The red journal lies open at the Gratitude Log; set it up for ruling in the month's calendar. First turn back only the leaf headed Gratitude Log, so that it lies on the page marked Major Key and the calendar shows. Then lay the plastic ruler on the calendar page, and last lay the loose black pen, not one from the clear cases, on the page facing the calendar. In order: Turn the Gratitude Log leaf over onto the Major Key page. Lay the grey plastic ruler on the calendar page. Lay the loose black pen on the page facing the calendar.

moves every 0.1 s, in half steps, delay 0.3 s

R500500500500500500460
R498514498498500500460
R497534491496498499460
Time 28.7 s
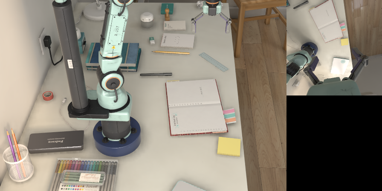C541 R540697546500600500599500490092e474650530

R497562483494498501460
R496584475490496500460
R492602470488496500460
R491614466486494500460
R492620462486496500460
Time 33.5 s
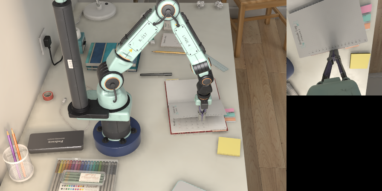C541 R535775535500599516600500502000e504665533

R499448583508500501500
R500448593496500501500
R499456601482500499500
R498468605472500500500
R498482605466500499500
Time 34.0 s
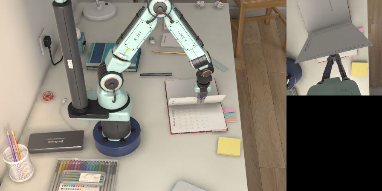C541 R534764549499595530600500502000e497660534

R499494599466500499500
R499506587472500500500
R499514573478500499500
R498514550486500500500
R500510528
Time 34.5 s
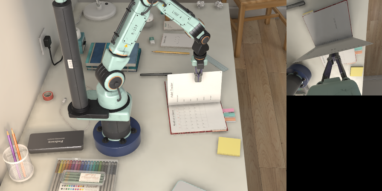C541 R534759571500600508600500502000e492660548

hold
hold
hold
hold
hold
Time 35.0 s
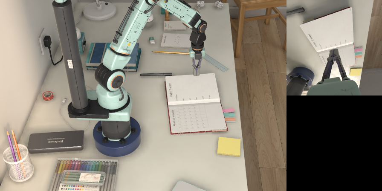C541 R534761580500600500600500502000e494663553

R509506522504500501540
R519512547510498500540
R533518578516498500540
R540520597522496501540
R546520610524496502523
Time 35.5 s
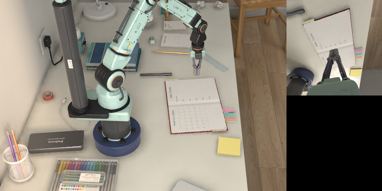C541 R535762583500600502600500502009e495665554

R547520616526496502500
R547520616526498500500
R548520619526498500500
R548520619526498500500
R547524615526498500500
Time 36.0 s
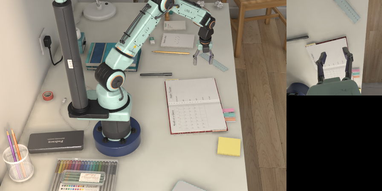C541 R545767606498598519600501505050e505677561

R542530606524496500500
R540534597522496499500
R532540580520498501500
R525544561516498500500
R517544537510500500500
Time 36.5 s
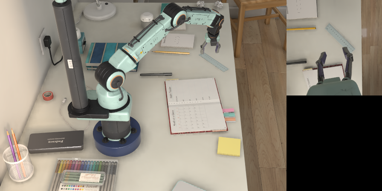C541 R554772631497593537600500507050e514697568

R509540522
R505526509
hold
hold
R500500500
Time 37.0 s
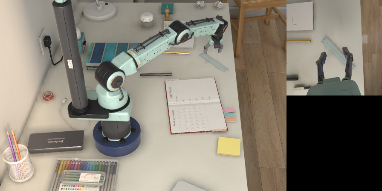C541 R558781639496590543600500508050e516713571

hold
R500502500
R500516500
R498530500
R496538499500498500500
R496536499
R498530498
R498522498
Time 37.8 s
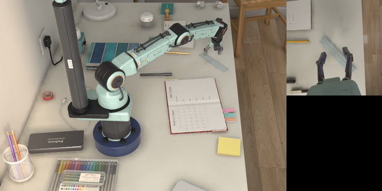C541 R558785639497590543600500508050e516716572

R497512495496496499500
R491504493492490499500
R484500487486482498500
R478500483480476497500
R477500480476472496500
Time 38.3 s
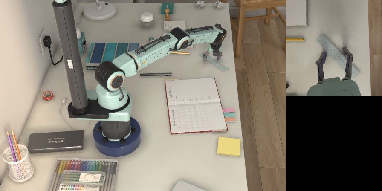C541 R557790639496591542600500510050e516719572

R475500480475472494500
R476502482475470492500
R478500483475470492500
R482500483475470490500
R482500485477470490500
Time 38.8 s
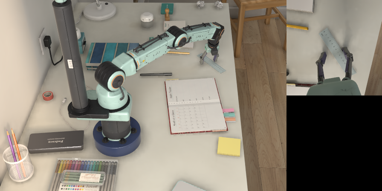C541 R552790635492596526596500528050e513718576

R486502488477472490500
R489502490481474491500
R493502493483480491500
R495500493487484492500
R497500495493490495500
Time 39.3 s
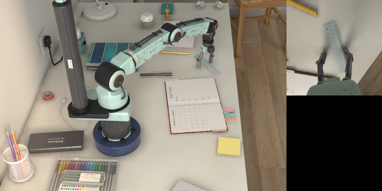C541 R548790632496600507587500549050e508719580

hold
R498502500
hold
hold
hold
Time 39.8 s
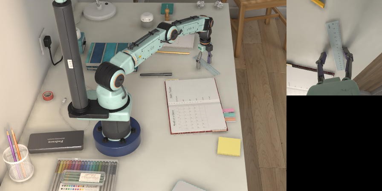C541 R548790631500600500582500557050e506718582

R500502500500500500460
R500502500500500500460
R500500500498500500460
R500502498498500500460
R498504498498500502468
hold
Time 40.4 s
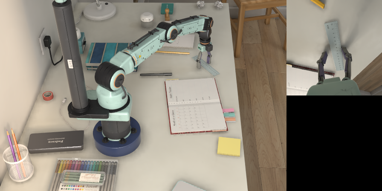C541 R548790631500600501582499557031e506718582

hold
hold
R498504500500500500500
R496490497
R497474495
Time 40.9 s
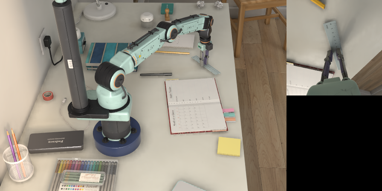C541 R548788631500600500582500557011e506718582

R497460495
R499464496
R498480498
hold
hold
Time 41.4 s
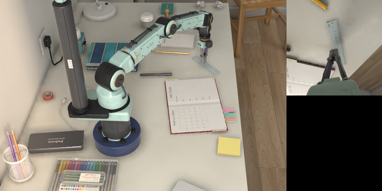C541 R547783630500600500582500557000e505711582

R500500500500500500540
R500500500500500500540
R500500500500500500540
R500500500500500500540
R500500500500500500527
hold
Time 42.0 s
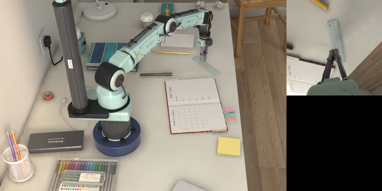C541 R547783630500600500582500557012e505710582

hold
R510508500
R523518497500502500500
R527528496
R523532497
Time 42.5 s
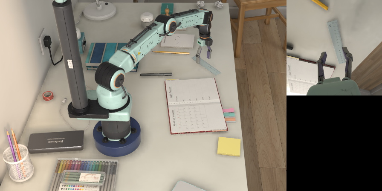C541 R547783630500600500582500557048e506711581

R512530498
R506526499
R502516500
hold
hold
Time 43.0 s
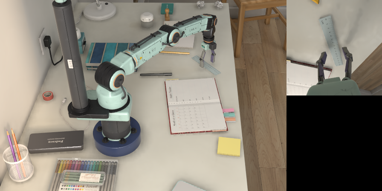C541 R551788629500600500583500556048e508722580

hold
R500500500500500500460
R500500500500500500460
R500500500500500500460
R500500500500500500464
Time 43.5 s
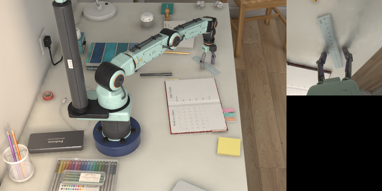C541 R551790629500600500583500556047e508724580

hold
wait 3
R498486498
R498472498
R496460497
R496460497
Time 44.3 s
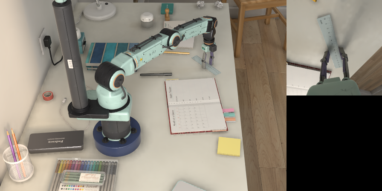C541 R551789629500600500583500556029e508723580

R496472497
R500486500
R500496500
hold
hold
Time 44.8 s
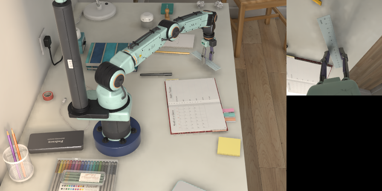C541 R551782629500600500583500556029e508714580

R496492485500516500500
R491486466500534500500
R485482441500554500500
R480484422500566500500
R475486411500574500500
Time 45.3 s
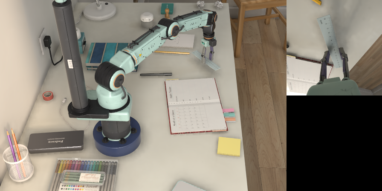C541 R550781627500600500587500549029e507709580

R474490407500578502500
R474492405500578502500
R474494405498578502500
R474494405498578500500
R472496407498578500500
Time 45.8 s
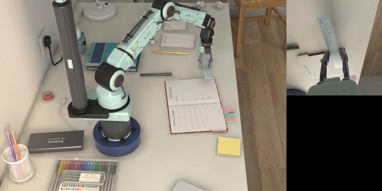C541 R546778608500600501600500496029e504688573

R474498405500580500500
R474500407500578502500
R476502407500578502500
R474502407500578502500
R474504407500580500500
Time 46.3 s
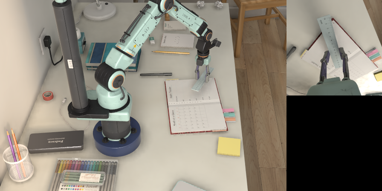C541 R540778587501600500580500440029e503676563

R474504407500578500500
R476508407500578500500
R478512410500574500500
R479516416500558500500
R478522422498540500500
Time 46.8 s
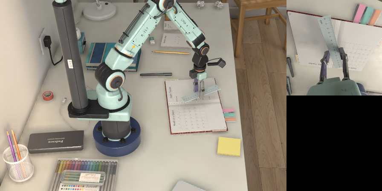C541 R535779566500600500532500405029e503670553

R482528434
R485536451500508502500
R492536472
R496530487
R500518498
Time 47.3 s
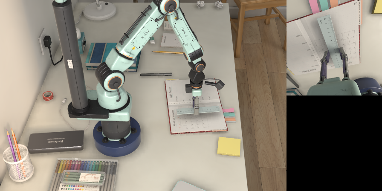C541 R530784550500600500503500400029e506670547

hold
hold
hold
R500502500500500500515
hold
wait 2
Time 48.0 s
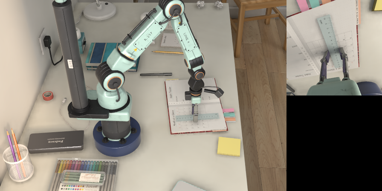C541 R530788549500600500503500400029e509673547

hold
hold
R499488504
R497466508
R488448528
R471446558
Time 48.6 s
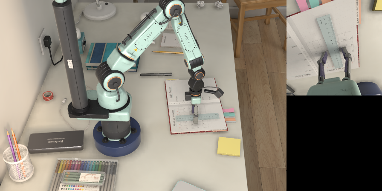C541 R530788549500600500503500400044e509673547

R458456589500502500500
R447468607500504500500
R446476615
R443484619500504500500
R443490619500504500500
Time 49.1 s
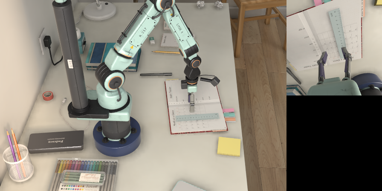C541 R525778560500600500502500400044e499665551

R441494620500504500500e477510545
R441498620500504500500
R443500619500504500500
R444504615502504500500
R449508607502504500500
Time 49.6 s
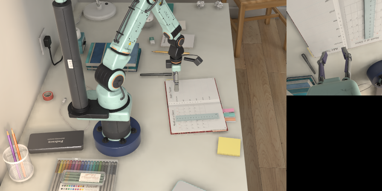C541 R512775586500600500499500400044e492666561

R453514596
R461516583500502500500
R470520564500502500500
R479524545
R486522526
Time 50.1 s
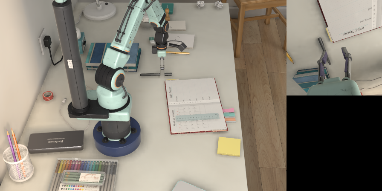C541 R500777610500600500496500400044e488673573

R494514513
hold
hold
hold
R500514498500500500492
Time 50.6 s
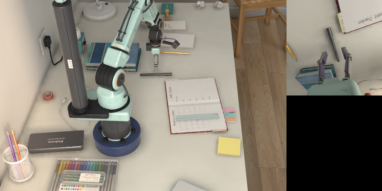C541 R497781618500600500495500400044e487677577

R500528498500502500500
R498538498
R498538500
R500530500
R500522500
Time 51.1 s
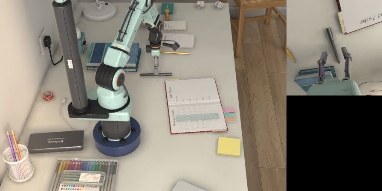C541 R497785617500600500495500400037e488680579

R500512500
hold
hold
hold
R500500500500500500464
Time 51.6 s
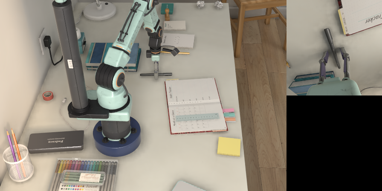C541 R496789617500600500495500400036e489683581

hold
hold
hold
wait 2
R500492500
R500478500
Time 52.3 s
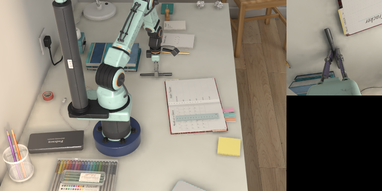C541 R496789617500600500495500400010e489683581

R500464500
R500458500
R500466500
hold
R500492500
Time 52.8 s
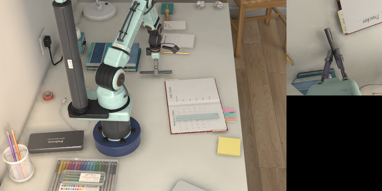C541 R496784618500600500495500400010e488679579

hold
R500500500
hold
R509496493
R523484479500498500500
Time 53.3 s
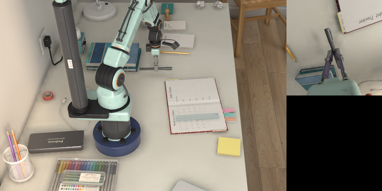C541 R496782617500600500495500400010e487678577

R546476463500496500500
R569476446500494500500
R583482432500494500500
R592488425500494500500
R593496423500494500500
R592506425500494500500
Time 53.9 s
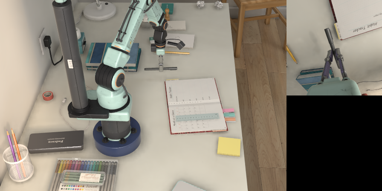C541 R505778611500600500497500400010e491674571

R583514432498494500500
R574524443
R555532456500496500500
R539540470
R521540483
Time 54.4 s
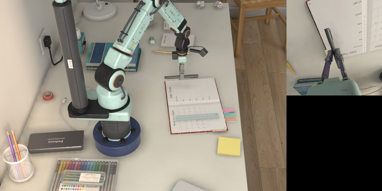C541 R525779595500600500502500400010e499674565

R509534493
R502522498
hold
hold
hold
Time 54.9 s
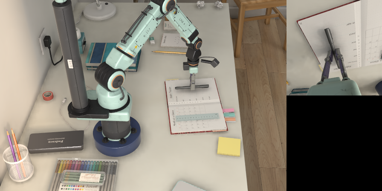C541 R532787589500600500503500400010e504680565

R500502500500500500534
hold
hold
hold
hold
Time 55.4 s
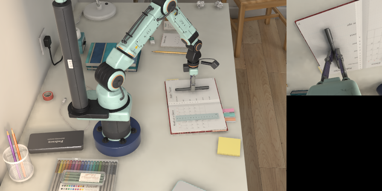C541 R532787589500600500503500400016e504680565

hold
R500486500
R500464500
R500436500
R500412500
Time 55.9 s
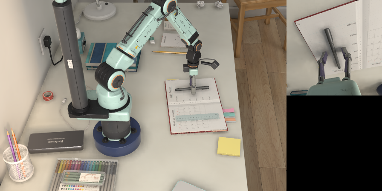C541 R532787589500600500503500400044e504680565

R500402500
R500406500
R500420500
R500434500
R500454500
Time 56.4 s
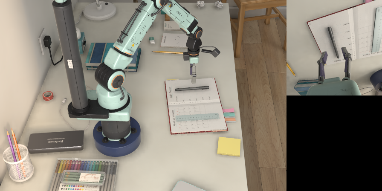C541 R532769589500600500503500400044e497669559

R500476500
R500492500
hold
hold
hold
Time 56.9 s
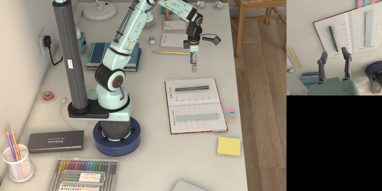C541 R532760589500600500503500400044e493664556

hold
hold
hold
hold
hold
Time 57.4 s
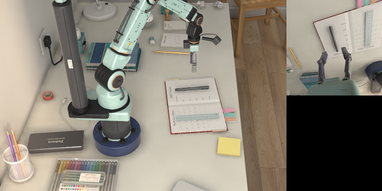C541 R532760589500600500503500400044e493664556

hold
hold
hold
hold
hold
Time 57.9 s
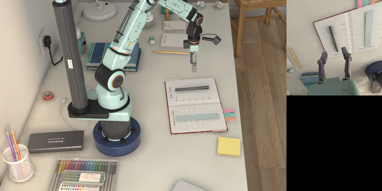C541 R532760589500600500503500400044e493664556

done
